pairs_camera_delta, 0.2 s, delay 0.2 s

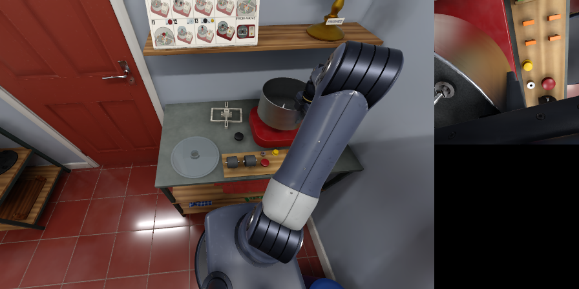R 369 -113 764, 0 57 82, 19 81 -56, 5. Base. Camera 773, 0 -57 -82

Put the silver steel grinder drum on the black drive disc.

position x=+0 y=+2 z=+5 rotation rx=+3.5 ry=-0.8 rz=+0.5 grip=-4
